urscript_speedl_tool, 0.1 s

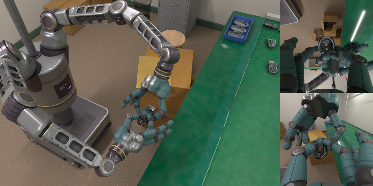R 27 1018 704, 56 8 82, 82 1 -57, 0, tips 0 -27 231, 37 124 232, 0 -3 230, -37 124 232. L 12 1037 734, -34 86 -38, 77 2 -64, 58, tips 0 47 231, 37 -125 232, 0 -40 233, -37 -124 232. Camera 1254, -1 76 65, 100 2 0

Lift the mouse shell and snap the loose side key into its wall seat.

speedl(in_tool([0.003, -0.016, -0.003, -0.10, -0.26, -0.07]), a=5) # right
rq_move(255) # right
set_thumb([0.000, 0.000, 0.000]) # right
set_index([0.000, 0.000, 0.000]) # right
set_middle([0.000, 0.000, 0.000]) # right
set_ring([0.000, 0.000, 0.000]) # right
speedl(in_tool([0.001, 0.000, 0.000, 0.00, 0.00, 0.00]), a=5) # left
rq_move(200) # left
set_thumb([0.000, 0.000, 0.000]) # left
set_index([0.000, 0.000, 0.000]) # left
set_middle([0.000, 0.000, 0.000]) # left
set_ring([0.000, 0.000, 0.000]) # left
